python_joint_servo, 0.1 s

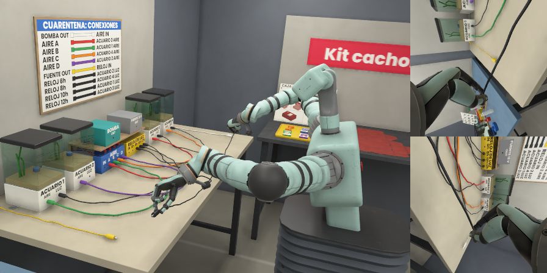R joints 117 94 -109 124 72 -95 76, 521 -428 963, 1 -70 -71, 100 1 1, 0, tips 13 31 104, 13 47 105, 6 37 57. L joints 81 96 -70 124 72 -100 71, 517 442 956, 1 70 -71, -100 1 0, 0, tips 13 -31 104, 14 -47 105, 6 -37 56. Torso joints 164. Base. Camera 97 1340 1501, 30 -91 -30, -94 -33 7
right.servo_j([2.036, 1.642, -1.904, 2.160, 1.261, -1.663, 1.331])
right.gripper.move(0.000)
right.move_thumb(0.013, 0.031, 0.104)
right.move_index(0.013, 0.047, 0.105)
right.move_middle(0.006, 0.037, 0.057)
left.servo_j([1.414, 1.678, -1.214, 2.160, 1.262, -1.753, 1.241])
left.gripper.move(0.000)
left.move_thumb(0.013, -0.031, 0.104)
left.move_index(0.014, -0.047, 0.105)
left.move_middle(0.006, -0.037, 0.056)
torso.move(0.164)
base.move(0.000, 0.000, 0.000)

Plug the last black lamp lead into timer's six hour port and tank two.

right.servo_j([2.036, 1.643, -1.904, 2.161, 1.261, -1.663, 1.332])
right.move_thumb(0.013, 0.034, 0.103)
right.move_index(0.014, 0.046, 0.105)
right.move_middle(0.005, 0.037, 0.056)
left.servo_j([1.426, 1.680, -1.206, 2.154, 1.284, -1.769, 1.233])
left.move_thumb(0.013, -0.033, 0.103)
left.move_index(0.013, -0.045, 0.104)
left.move_middle(0.006, -0.037, 0.057)
